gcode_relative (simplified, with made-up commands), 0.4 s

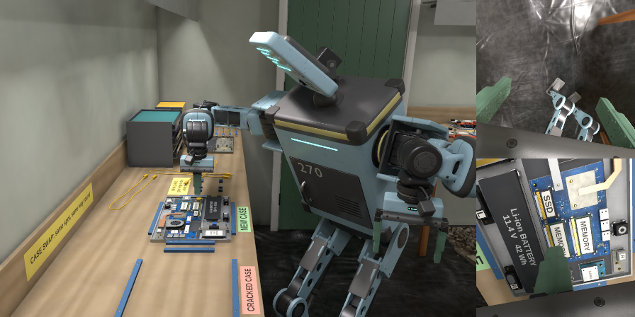R 337 -354 74, 1 0 -100, 76 -65 1, 0. L 333 389 153, 0 0 -100, 47 -88 0, 110. Base. Camera 1143 752 591, -64 -71 -28, -75 66 1

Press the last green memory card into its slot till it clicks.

T1 G91 G1 X0.8 Y47.9 Z72.5 A0.4 B0.0 C0.0 S44.6
